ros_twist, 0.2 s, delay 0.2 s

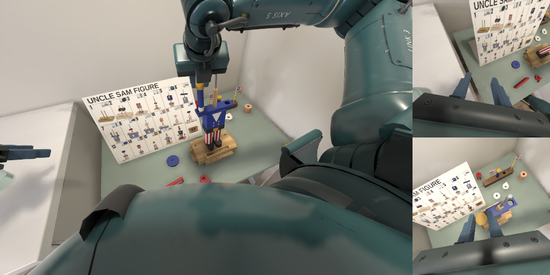R 428 -197 363, 49 -18 -85, -34 -94 0, 27. L 466 253 283, 44 -37 -82, -65 -76 0, 45. Base. Head -29 52. Camera 96 -36 575, 54 -30 -78, -48 -88 0

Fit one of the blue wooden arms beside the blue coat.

right_twist: {linear: {x: 0.003, y: 0.000, z: -0.032}, angular: {x: 0.00, y: 0.00, z: 0.00}}
right_gripper: {position: 0.000}
left_twist: {linear: {x: 0.000, y: 0.000, z: 0.000}, angular: {x: 0.00, y: 0.00, z: 0.00}}
left_gripper: {position: 0.045}
cmd_vel: {linear: {x: 0.000, y: 0.000}, angular: {z: 0.00}}
head: {pan: 0.00, tilt: 0.00}
